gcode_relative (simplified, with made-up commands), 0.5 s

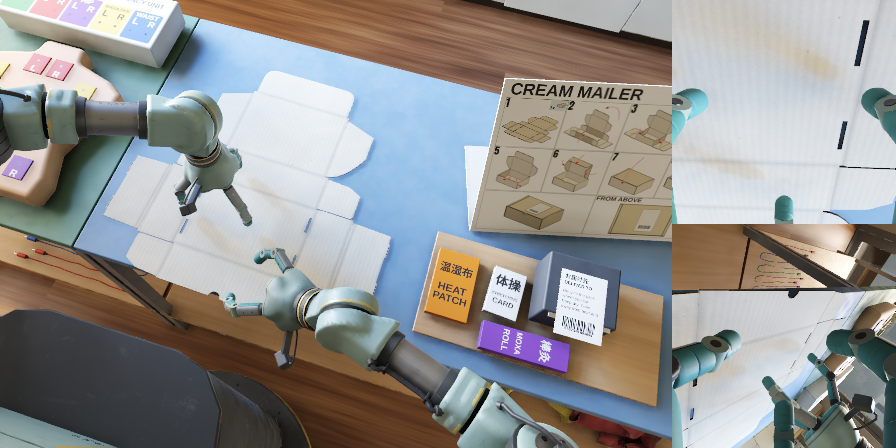R 370 -82 84, 20 72 -67, 18 64 75, 74, tips 0 -45 146, 39 22 146, -39 23 146. L 534 52 35, 0 -2 -100, -49 87 -1, 127, tips 0 72 147, 62 -36 147, -62 -36 147. Base. Camera 166 -278 921, 39 11 -92, 29 -96 1

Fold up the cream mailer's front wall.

T1 G91 G1 X-33.2 Y29.6 Z-18.6 A5.3 B-1.6 C6.6 S74.6
T2 G91 G1 X-0.1 Y0.4 Z-21.7 A0.0 B-0.1 C0.4 S127.9
T2 M100 (thumb) 0.0 -0.9 -0.2
